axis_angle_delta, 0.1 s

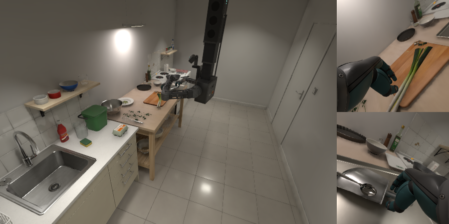R 674 -520 17, 21 7 -98, 95 -25 18, 34, tips 15 22 124, 21 72 125, 4 71 125, -12 72 121. L 501 135 210, 1 1 -100, -100 3 -1, 12, tips 15 -33 124, 21 -61 126, 4 -60 125, -13 -61 121. Base. Camera -635 1909 1088, 45 -74 -50, -84 -53 4

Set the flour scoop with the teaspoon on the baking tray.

right position: 0.0 0.0 0.5; gripper: 3.4; thumb: 0.0 0.0 0.0; index: 0.1 0.0 0.0; middle: 0.1 0.0 0.0; ring: 0.0 0.0 0.0
left gripper: 1.3; thumb: 0.0 0.0 0.0; index: 0.0 0.0 -0.1; middle: 0.0 0.0 0.0; ring: 0.0 0.1 0.0
base: 0.0 0.0 0.0
